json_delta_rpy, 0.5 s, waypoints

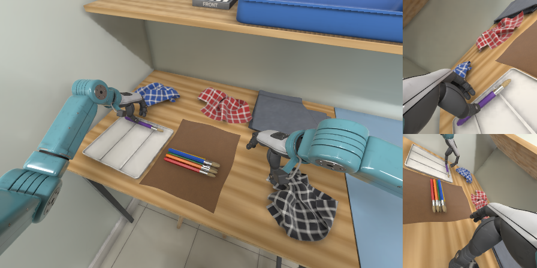R 450 -110 902, 0 0 -100, 88 47 0, 96, tips 15 -12 123, 21 106 124, 4 106 125. L 633 327 837, 6 -2 -100, -96 28 -6, 22, tips 15 -28 124, 21 -65 126, 4 -65 125. Base. Head 9 49. Camera 160 12 1323, 65 10 -75, 15 -99 0

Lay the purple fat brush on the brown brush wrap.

{"right": {"position": {"x": -0.2, "y": 0.0, "z": 0.1}, "thumb": {"thumb_x": -0.1, "thumb_y": 0.1, "thumb_z": 0.0}, "index": {"index_x": 0.0, "index_y": -0.1, "index_z": 0.0}, "middle": {"middle_x": 0.0, "middle_y": -0.1, "middle_z": 0.0}}, "left": {"position": {"x": 3.5, "y": 5.2, "z": -35.4}, "rotation": {"roll": 0.4, "pitch": 0.6, "yaw": -0.4}, "grip": 0.23, "thumb": {"thumb_x": 0.1, "thumb_y": 0.1, "thumb_z": 0.0}, "index": {"index_x": 0.0, "index_y": -0.1, "index_z": 0.0}, "middle": {"middle_x": 0.0, "middle_y": 0.8, "middle_z": 0.0}}, "base": {"forward": 0.1, "left": -0.1, "turn_left": 0.0}}
